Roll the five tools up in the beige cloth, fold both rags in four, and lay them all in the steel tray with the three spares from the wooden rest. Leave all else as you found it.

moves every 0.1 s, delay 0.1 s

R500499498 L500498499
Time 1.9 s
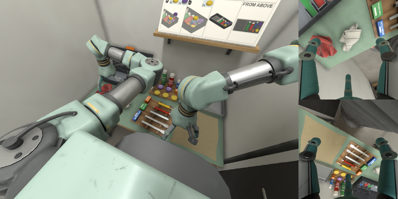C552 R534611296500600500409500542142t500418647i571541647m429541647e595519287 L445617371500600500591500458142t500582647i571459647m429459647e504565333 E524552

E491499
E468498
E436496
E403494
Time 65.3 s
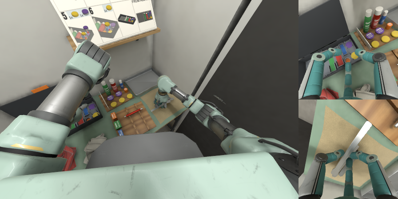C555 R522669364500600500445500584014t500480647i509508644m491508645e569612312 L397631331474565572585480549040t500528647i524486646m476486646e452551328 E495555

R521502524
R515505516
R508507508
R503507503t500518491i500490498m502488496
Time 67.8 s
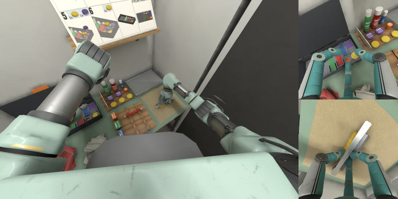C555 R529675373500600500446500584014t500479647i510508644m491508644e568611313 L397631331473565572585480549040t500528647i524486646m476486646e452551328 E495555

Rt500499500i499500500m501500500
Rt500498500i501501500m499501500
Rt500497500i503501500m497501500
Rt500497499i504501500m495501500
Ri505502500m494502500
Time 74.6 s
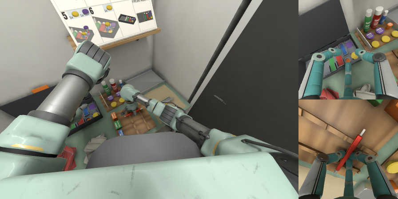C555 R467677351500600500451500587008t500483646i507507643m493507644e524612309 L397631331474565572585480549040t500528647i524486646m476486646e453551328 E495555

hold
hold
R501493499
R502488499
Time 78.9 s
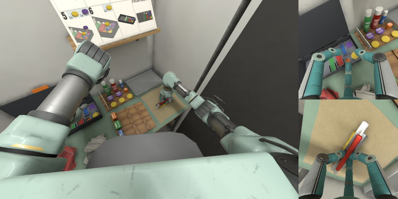C555 R529672373500600500444499583007t500483646i507507643m494507643e568611313 L397631331474565572585480549040t500528647i524486646m476486646e452551328 E495555

R501502498
R501504498500502500500
R501504498500502500500
R500503498
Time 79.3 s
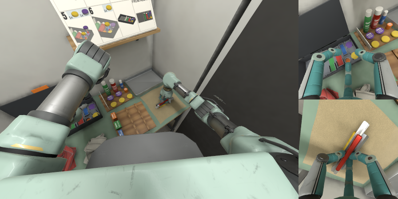C555 R529673373500600500445500583007t500483646i507507643m494507643e568611313 L397631331474565572585480549040t500528647i524486646m476486646e452551328 E495555

hold
hold
hold
Rt500507497i496496497m504496497
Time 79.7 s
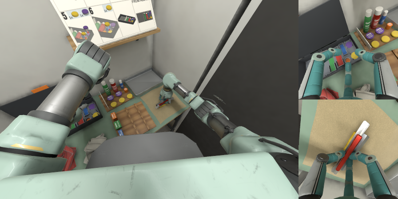C555 R529674373500600500446500584007t500483646i507507643m494507643e567611313 L397631331473565572585480549040t500528647i524486646m476486646e452551328 E495555

Rt500499500i499500500m501500500
Rt500498500i501501500m499501500
Rt500497500i502501500m498501500
Rt500496500i504501500m497501500
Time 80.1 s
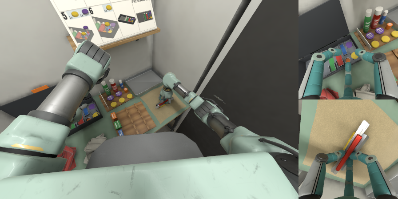C555 R529674373500600500446500584011t500482646i508508644m493508644e567611313 L397631331473565572585480549040t500528647i524486646m476486646e452551328 E495555

Rt500494500i508503501m492503501
Rt500494501i509503502m490503502
Ri508502502m491502502
Rt500501500m494501502
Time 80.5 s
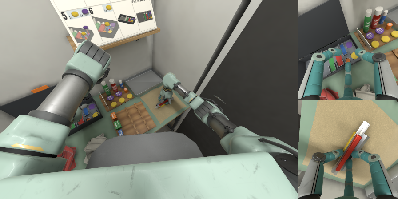C555 R529674373500600500446500584024t500476647i515511645m485511645e567612313 L397631331474565572585480549040t500528647i524486646m476486646e452551328 E495555

Ri503500501m496500501
hold
hold
R500492499t500495500i506503500m495503500
R500486499
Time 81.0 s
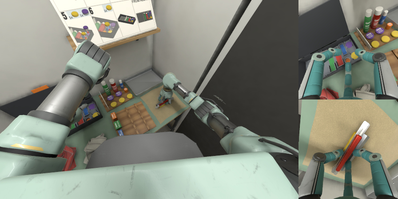C555 R529674373500600500446500584028t500477646i519511646m481511646e567612313 L397631331474565572585480549040t500528647i524486646m476486646e452551328 E495555

R500481499
R500481498
R500486498
R500491499
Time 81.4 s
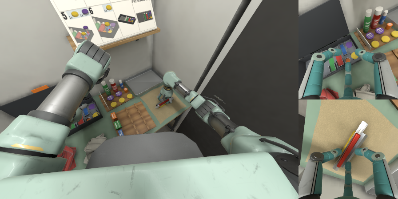C555 R529669373500600500446499584039t500472646i524514646m476514646e569610314 L397631331474565572585480549040t500528647i524486646m476486646e452551328 E495555

hold
hold
hold
hold
R501499498500499500500
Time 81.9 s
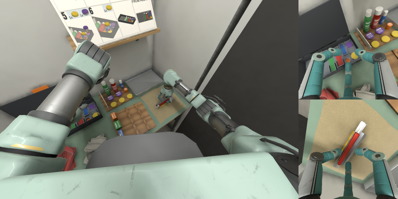C555 R529668373500600500446500584040t500472646i524514646m476514646e569610314 L397631331473565572585480549040t500528647i524486646m476486646e452551328 E495555

R503499497500495500500e497502499
R506500495500490500500e498505496
R509501494500484501500e500508493
R513502492500479501500e502510490
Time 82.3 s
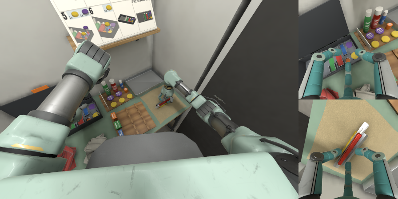C555 R530668372500600500440500580040t500472646i524514646m476514646e569611313 L397631331474565572585480549040t500528647i524486646m476486646e452551328 E495555

R517503491500474501500e504512488
R522503490500470501500e505513485
R526504489501467501500e507514483
R529504488501466500500e507515482
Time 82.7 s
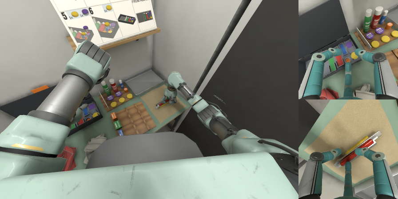C555 R536670370498600500419499559040t500472646i524514646m476514646e571615309 L397631331474565572585480549040t500528647i524486646m476486646e452551328 E495555

R531504487501466500500e508514481
R532504487501467499500e507514482
R532504487501469499500e507512482
R530503488501472499500e506510484
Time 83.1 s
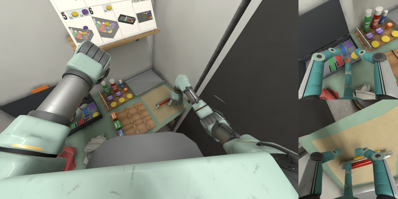C556 R547671362498600500402498519040t500472646i524514646m476514646e575621297 L397630326473565571584480550040t500528647i524486646m476486646e452551324 E495555

R527502488500476498500e505508487
R522501491500482498500e503506490
R515501493500487498500e502504494
R508500495e500502497
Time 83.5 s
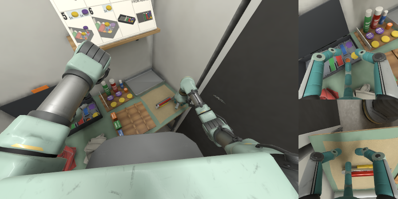C556 R554673359500600500400500496040t500472646i524514646m476514646e577623293 L397630326473565571584480550040t500528647i524486646m476486646e452551324 E495555

hold
R501498498500499500500
hold
hold
hold
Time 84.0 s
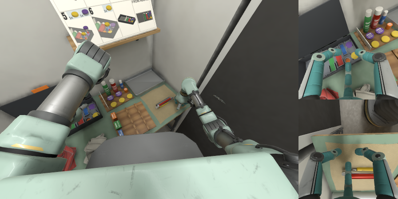C556 R555673358500600500400500493040t500472646i524514646m476514646e577624292 L397630326473565571584480550040t500528647i524486646m476486646e452551324 E495555

hold
L497499498
L494499497500501501500e503505501
L489499496499501503500e500510499
L485499495499502504500e501514500
L481498495499502505500e500518499
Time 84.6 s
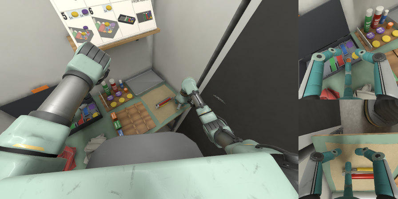C556 R555673358500600500400500493040t500472646i525514646m476514646e577624292 L395630326472565571585481550040t500528647i524486646m476486646e452552324 E495555

L477498494498503506500e500522499
L474497493497504507500e498527497
L471497492496506509500e498531497
L470496492495507509500e497533496
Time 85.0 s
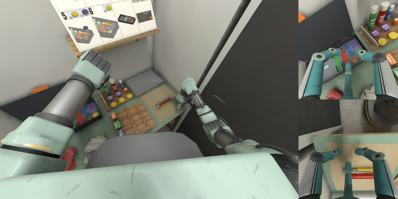C556 R556673359500600500400500493040t500472646i524514646m476514646e577624292 L388630324471564571587488547040t500528647i524486646m476486646e451559323 E495555

L470495492494509510500e496537494
L470494492493510510500e497540493
L472494492491512511500e496543490
L474494493490513511500e496545488
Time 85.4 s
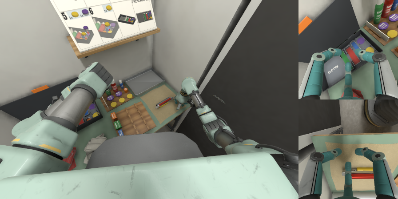C556 R556673359500600500400500493040t500472646i524514646m476514646e577624292 L379629322470566569592501539040t500528647i524486646m476486646e448570322 E495555

L478494494488514511500e497547485
L481495495486515511500e497548482
L485496495483517511500e497549479
L488497495481517511500e496549476
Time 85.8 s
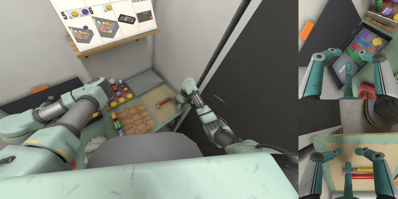C556 R556673358500600500400500493040t500472646i524514646m476514646e577624292 L371627320472571564596516523040t500528647i524486646m476486646e447584318 E495555

L490499495479518512500e496550473
L492500493478518513500e494549470
L492501492477519515500e492549466
L492501491476520517500e489549462
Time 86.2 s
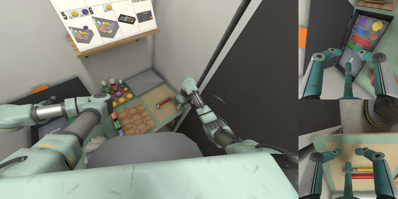C556 R556673359500600500400500493040t500472646i525514646m476514646e577624292 L367627318474583550594533495040t500528647i524486646m476486646e444604307 E495555

L492501490476522518500e486548459
L494502490475523519500e484546456
L496503491475524519500e483543454
L499505492475524519500e483539452
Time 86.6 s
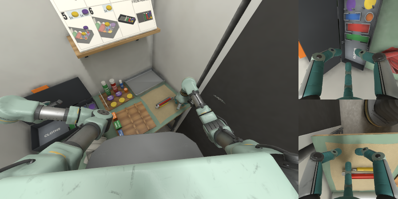C556 R556673359500600500400500493040t500472646i524514646m476514646e577624292 L364628315467588535583544466040t500528647i524486646m476486646e441615297 E495555

L502508492476525517500e483535451
L506510493476525516500e483531451
L509513492476524514500e484527452
L512516492477523512500e485523455
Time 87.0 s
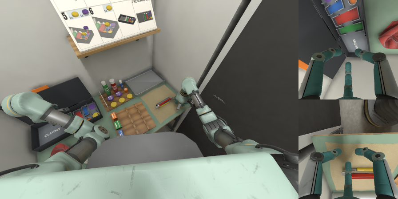C556 R556673359500600500400500493040t500472646i524514646m476514646e577624292 L364631312457588520560544433040t500528647i524486646m476486646e436628282 E495555

L513518492478521511500e487520458
L514518492480520509500e488516461
L514518491482518507500e490513465
L513517491484516506500e491509469
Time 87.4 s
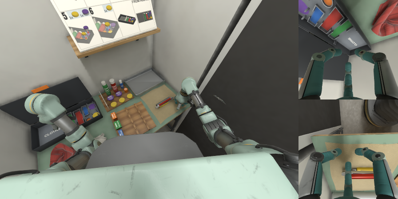C556 R556673359500600500400500493040t500472646i524514646m476514646e577624292 L368636310449585509535530411040t500528647i524486646m476486646e432635267 E495555

L512515491486513505500e492507474
L510512492489511503500
L508509494492508502500
L505506495495505501500
